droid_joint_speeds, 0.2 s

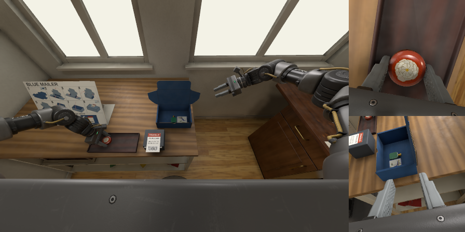R joints 85 41 -108 63 -34 54 44, 631 -254 1019, 1 82 -57, 100 -1 0, 41. L joints 64 64 -102 96 -50 -3 27, 406 432 820, 0 -21 -98, -100 0 0, 55. Torso joints 835. Base. Head 0 56. Camera 121 0 1519, 56 0 -83, 0 -100 0

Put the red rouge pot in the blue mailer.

[0.00, 0.01, 0.00, 0.01, 0.00, 0.00, 0.00, 0.63, 0.17, 0.13, 0.08, 0.24, -0.24, 0.00, 0.12, 0.55, 0.000, 0.000, 0.000, 0.00, 0.00, 0.00]
